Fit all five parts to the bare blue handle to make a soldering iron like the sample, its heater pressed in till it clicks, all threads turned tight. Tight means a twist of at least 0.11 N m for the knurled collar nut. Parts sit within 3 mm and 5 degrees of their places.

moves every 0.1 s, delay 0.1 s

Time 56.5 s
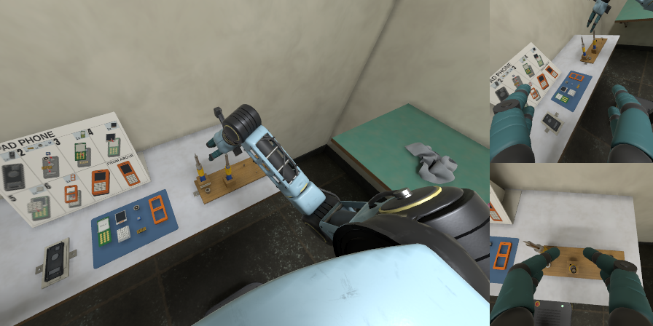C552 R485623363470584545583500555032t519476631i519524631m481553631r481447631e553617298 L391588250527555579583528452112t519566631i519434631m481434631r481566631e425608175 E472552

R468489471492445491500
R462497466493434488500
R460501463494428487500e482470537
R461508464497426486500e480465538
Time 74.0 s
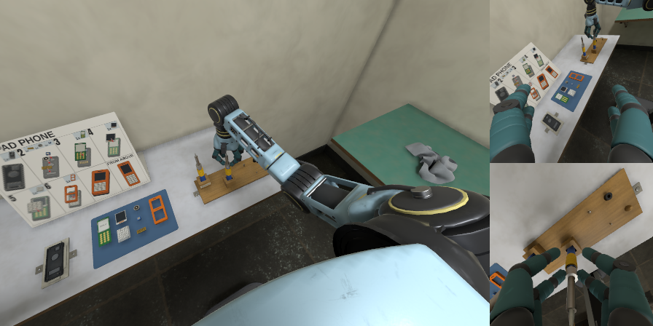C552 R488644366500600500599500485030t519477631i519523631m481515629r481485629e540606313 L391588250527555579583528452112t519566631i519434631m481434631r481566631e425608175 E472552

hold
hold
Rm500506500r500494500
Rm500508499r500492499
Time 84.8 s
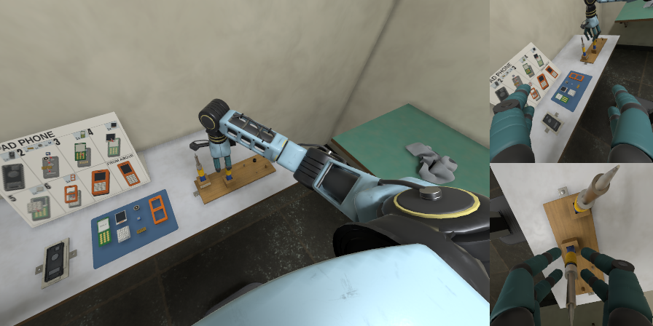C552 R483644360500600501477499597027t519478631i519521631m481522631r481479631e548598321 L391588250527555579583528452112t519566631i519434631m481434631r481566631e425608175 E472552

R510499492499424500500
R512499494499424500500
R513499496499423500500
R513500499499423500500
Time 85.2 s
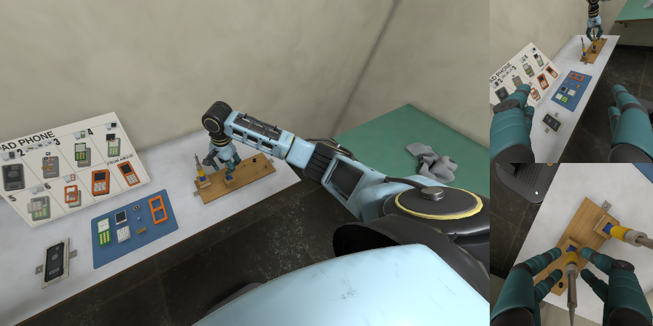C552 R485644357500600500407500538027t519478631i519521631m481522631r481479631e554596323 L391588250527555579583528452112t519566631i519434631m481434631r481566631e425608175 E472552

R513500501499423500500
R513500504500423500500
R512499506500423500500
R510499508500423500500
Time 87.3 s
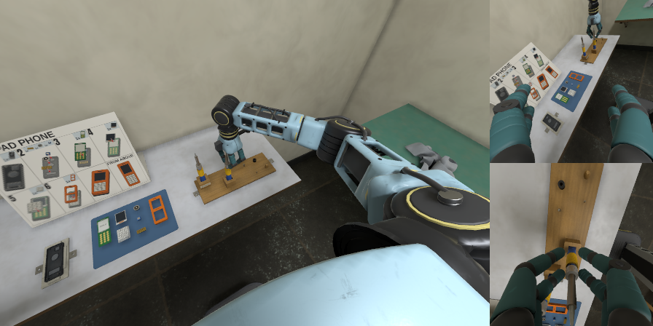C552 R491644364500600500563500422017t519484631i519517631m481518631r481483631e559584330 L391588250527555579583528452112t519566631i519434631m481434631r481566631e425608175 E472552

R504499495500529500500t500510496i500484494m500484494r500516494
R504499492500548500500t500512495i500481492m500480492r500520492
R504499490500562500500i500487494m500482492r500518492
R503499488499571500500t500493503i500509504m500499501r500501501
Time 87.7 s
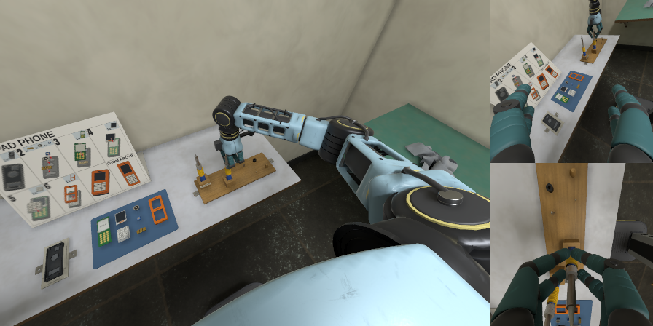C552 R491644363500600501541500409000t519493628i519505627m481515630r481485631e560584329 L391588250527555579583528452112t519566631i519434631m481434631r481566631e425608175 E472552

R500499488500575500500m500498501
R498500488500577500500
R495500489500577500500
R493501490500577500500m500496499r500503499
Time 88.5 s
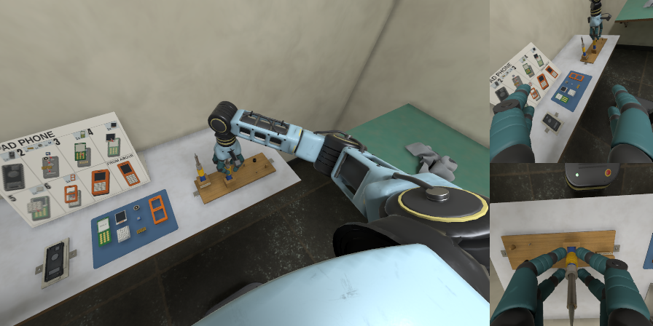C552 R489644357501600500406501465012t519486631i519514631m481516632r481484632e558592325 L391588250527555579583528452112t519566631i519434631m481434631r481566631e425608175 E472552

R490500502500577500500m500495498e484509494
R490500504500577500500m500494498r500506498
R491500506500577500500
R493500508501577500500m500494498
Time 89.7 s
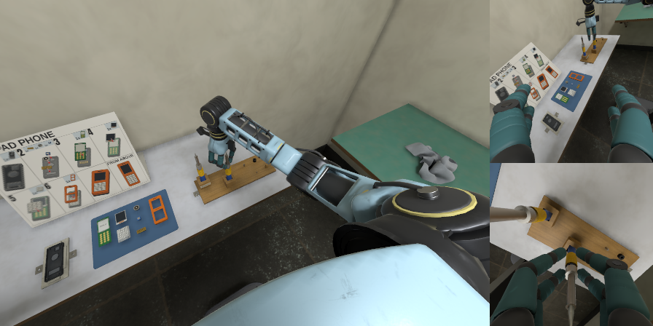C552 R483644364500600500558500581012t519486631i519514631m481516632r481484631e543601318 L392588250527555579583528452112t519566631i519434631m481434631r481566631e425608175 E472552

R512500504500575500500
R511500502500567500500
R510500500501556499500m500491496r500510497
R507500499501537499500m500490496
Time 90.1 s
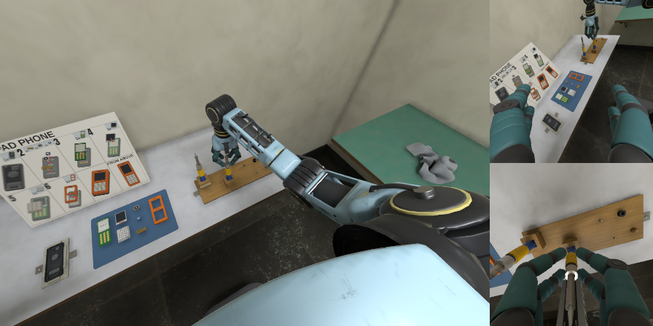C552 R487644366499600499599501513012t519486631i519514631m481516632r481484631e541604314 L392588250527555579583528452112t519566631i519434631m481434631r481566631e425608175 E472552

hold
R502500499500508500500r500511496
hold
Rm500490496
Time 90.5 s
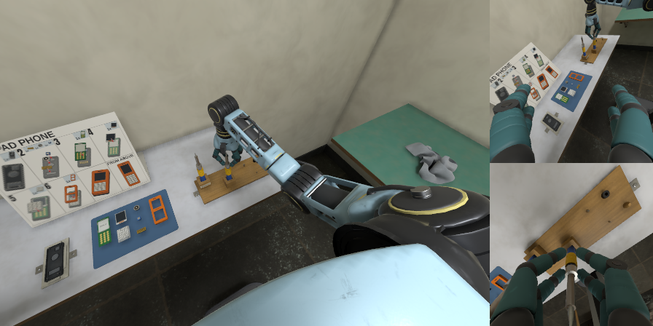C552 R488644366500600500598500482012t519486631i519514631m481515631r481484632e540606312 L391588250527555579583528452112t519566631i519434631m481434631r481566631e425608175 E472552

Rr500512496
Rt500494500i500507500m500496497r500505497
Rt500493500i500508500m500498497r500503497
Rm500499497r500502497
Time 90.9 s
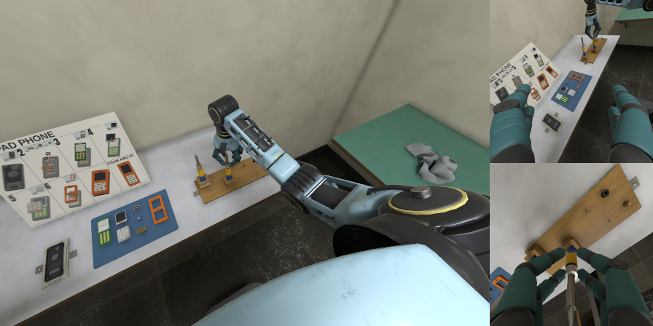C552 R488644366500600500598500480018t519483631i519517631m481516631r481484631e540606312 L391588250527555579583528452112t519566631i519434631m481434631r481566631e425608175 E472552

Rm500499498r500501498
Rm500500499r500500499
Rm500501500r500499499
R501499500500498500500m500501500r500499500
R499499500500486500500m500502501r500498500
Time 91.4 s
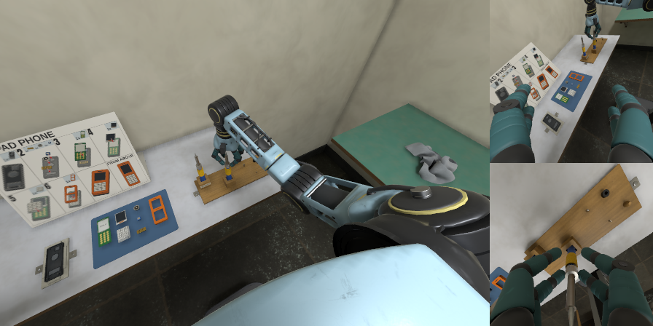C552 R488644366500600500598500480027t519479631i519522631m481517629r481483629e540606312 L392588250527555579583528452112t519566631i519434631m481434631r481566631e425608175 E472552

R497499500500471500500m500503501r500497501
R494499500500452500500m500503502r500496502e506490512
R492499498500438500500
R491500496500429500500
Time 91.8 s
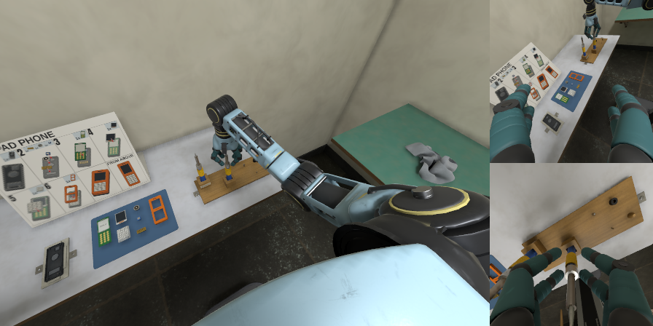C552 R487644366500600500600500506027t519479631i519522631m481520630r481480630e541604314 L391588250527555579583528452112t519566631i519434631m481434631r481566631e425608175 E472552

R491499494500425501500m500501500
R493499491500424501500
R494499490499423501500
R497500488499423500500
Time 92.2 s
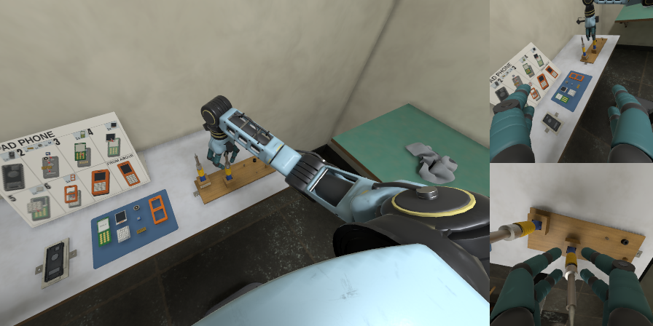C552 R484644365501600500573499568027t519479631i519522631m481521631r481478631e543601318 L391588250527555579583528452112t519566631i519434631m481434631r481566631e425608175 E472552

R499500488499423500500
R502500487499423501500e515491509
R504500488499424501500e517490510
R507499489499424500500
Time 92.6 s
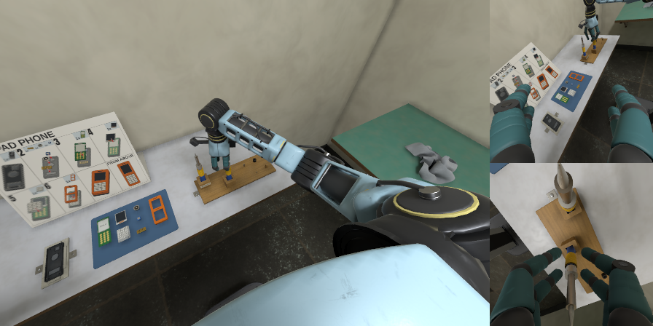C552 R482644361500600500487500599027t519479631i519522631m481522631r481478631e547599320 L392588250527555579583528452112t519566631i519434631m481434631r481566631e425608175 E472552

R509499490499424500500
R511499491499423500500
R512499494499423500500
R513500496499423500500
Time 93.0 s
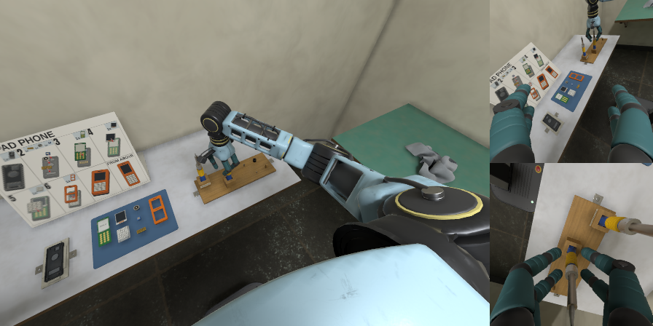C552 R484644358500600500424500565027t519479631i519522631m481522631r481478631e553596323 L391588250527555579583528452112t519566631i519434631m481434631r481566631e425608175 E472552

R514500499500423500500
R513500501500423500500
R513499504500423500500
R511499506499423500500
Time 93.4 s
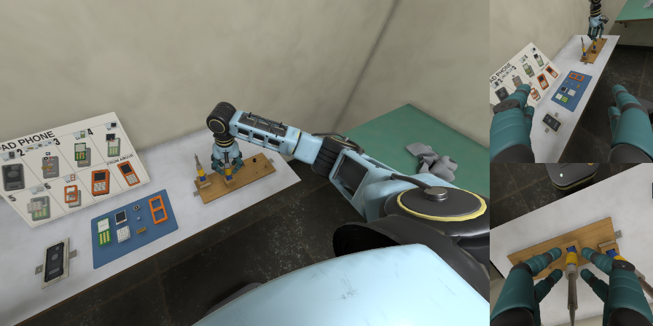C552 R488644357500600501403500475027t519479631i519522631m481522631r481478631e558592325 L391588250527555579583528452112t519566631i519434631m481434631r481566631e425608175 E472552

R510499508499423500500
R508500509500423500500
R505499511500423500500
R503500512500423500500
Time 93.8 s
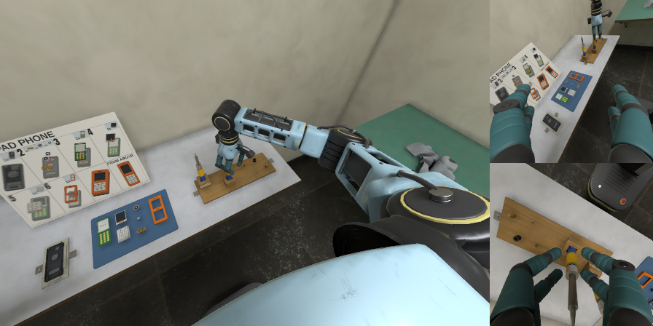C552 R491644359500600500455500411027t519479631i519522631m481522631r481478631e561588327 L391588250527555579583528452112t519566631i519434631m481434631r481566631e425608175 E472552

R500499511500425500500
R499499510500433500500
R497499507501444501500
R498499505501463500500
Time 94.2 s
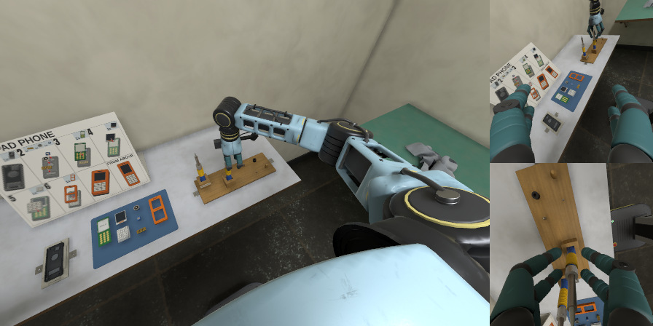C552 R491644363500600499534499406027t519479631i519522631m481522631r481478631e560585329 L391588250527555579583528452112t519566631i519434631m481434631r481566631e425608175 E472552

hold
R500499500500492500500
hold
R501500499
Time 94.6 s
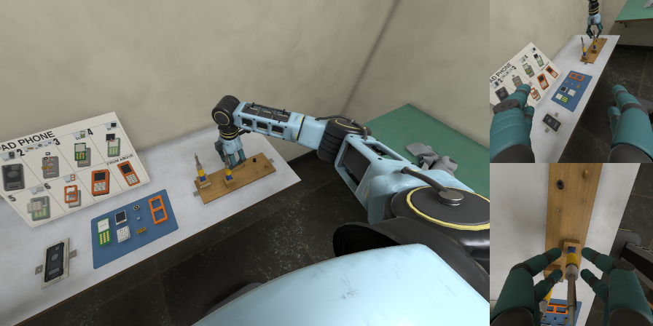C552 R491644364500600500562500422027t519479631i519522631m481522631r481478631e559584330 L391588250527555579583528452112t519566631i519434631m481434631r481566631e425608175 E472552

hold
Rt500505500i500495500m500495500r500505500
hold
Rt500505500i500495500m500495500r500505500
Rt500502500i500498500m500498500r500502500
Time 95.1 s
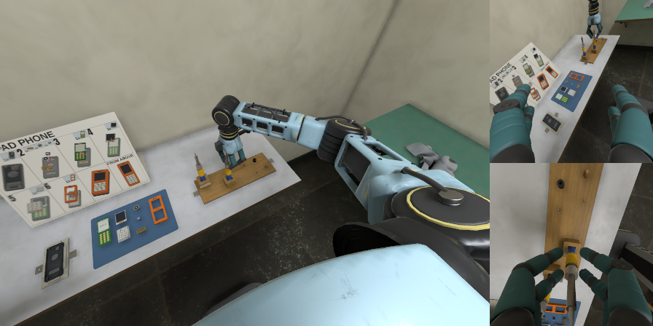C552 R491644364500600500563500422020t519482631i519519631m481519631r481481631e559584330 L391588250527555579583528452112t519566631i519434631m481434631r481566631e425608175 E472552

Rt500506498i500491497m500491497r500510497
Rt500512495i500482492m500481492r500519492
Rt500515493i500477489m500475488r500525488
Rt500509496i500485493m500478490r500522490
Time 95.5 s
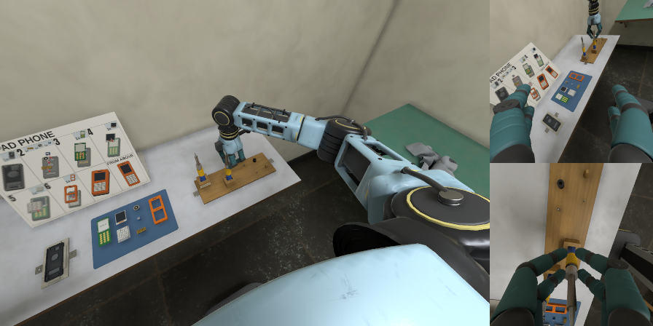C552 R491644364500600500563500422004t519490629i519510628m481516631r481485631e559584330 L391588250527555579583528452112t519566631i519434631m481434631r481566631e425608175 E472552

Rt500493504i500509505m500499501r500501501
Rt500492504i500511505
R502499499500502500500i500509504r500502500
R503499498500514500500t500498501m500497500
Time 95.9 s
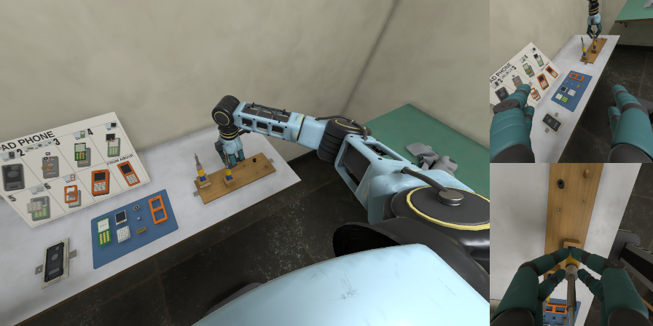C552 R491644364500600500563500422005t519488630i519510629m481517632r481483632e559584330 L391588250527555579583528452112t519566631i519434631m481434631r481566631e425608175 E472552

R504500496500529500500m500496500r500504499
R504500493500548500500m500496499e506502498
R504500490500562500500m500495498r500505498e506505497
R503500488500571500500
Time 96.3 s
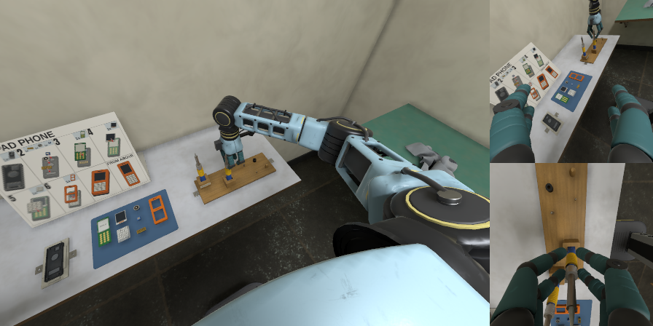C552 R491644363500600500541500409012t519486631i519514631m481516632r481484632e560584329 L391588250527555579583528452112t519566631i519434631m481434631r481566631e425608175 E472552

R501500487500575500500m500495498r500505498
R498500488500577500500m500494498
R495499489500577500500r500506498
R493500490500577500500
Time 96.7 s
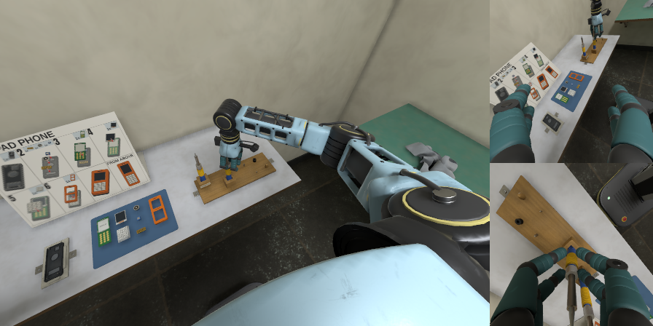C552 R491644359500600500464500407012t519486631i519514631m481516632r481484632e561587328 L391588250527555579583528452112t519566631i519434631m481434631r481566631e425608175 E472552

R491500492500577500500m500493498
R489500494500577500500
R489500497500577500500m500493497r500507498
R489500499500577500500m500493497
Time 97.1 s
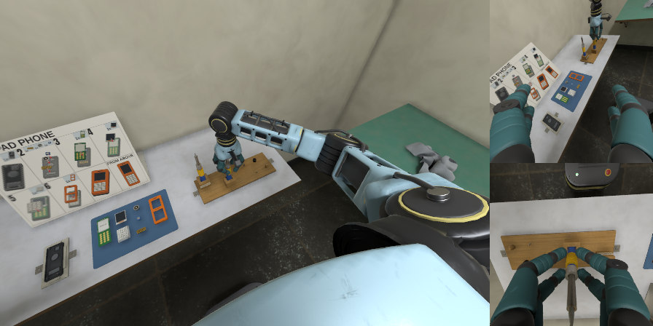C552 R489644357500600500406500465012t519486631i519514631m481516632r481484631e558592326 L391588250527555579583528452112t519566631i519434631m481434631r481566631e425608175 E472552

R489500501500577500500m500492497
R490499504500577500500r500508497
R491500506500577500500
R493500508501577500500m500492497r500509497
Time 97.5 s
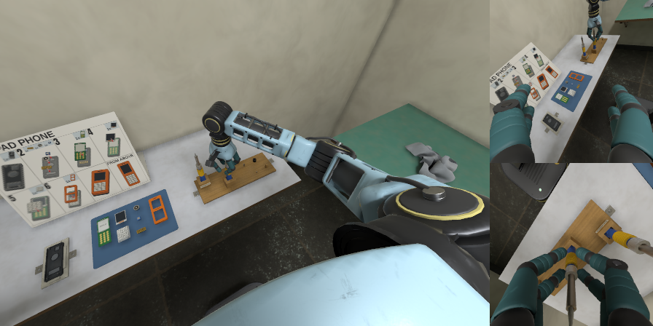C552 R485644357501600500412501547012t519486631i519514631m481515631r481484632e553596323 L391588250527555579583528452112t519566631i519434631m481434631r481566631e425608175 E472552

R495500510501577500500e484506493
R497500511501577500500m500491497r500509497e486505494
R500500511501577500500
R502500511501577500500r500510497
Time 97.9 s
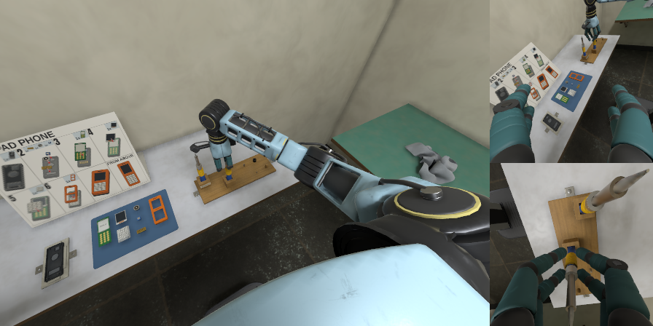C552 R483644360501600499477501597012t519486631i519514631m481515631r481484631e547598321 L392588250527555579583528452112t519566631i519434631m481434631r481566631e425608175 E472552

R505499511501577500500
R507499510501577500500m500490497
R509500508501577500500
R512500506501577500500r500510496
